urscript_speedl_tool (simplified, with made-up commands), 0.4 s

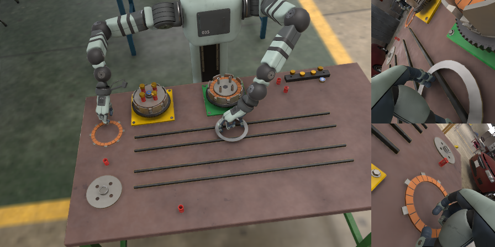R -422 1028 878, 0 100 1, -16 1 -99, 14, tips 14 21 90, 14 58 91, 5 36 63, -8 34 55. L 98 1035 804, 3 99 -12, 99 -1 15, 74, tips 12 4 104, 20 -83 106, 5 -82 105, -8 -34 55. Base. Camera 1052, -7 78 63, 100 9 0

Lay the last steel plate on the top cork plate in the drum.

right: speedl(in_tool([0.000, 0.000, 0.000, 0.00, 0.00, 0.00]), a=5)
right: rq_move(212)
right: set_thumb([0.000, 0.000, 0.000])
right: set_index([0.000, 0.000, 0.000])
right: set_middle([0.000, 0.000, 0.000])
right: set_ring([0.000, 0.000, 0.000])
left: speedl(in_tool([0.000, 0.000, 0.003, 0.00, 0.00, 0.00]), a=5)
left: rq_move(4)
left: set_thumb([-0.001, 0.010, -0.003])
left: set_index([-0.002, -0.013, -0.004])
left: set_middle([-0.002, -0.014, -0.001])
left: set_ring([0.000, 0.000, 0.000])
set_base([0.000, 0.000, 0.000])
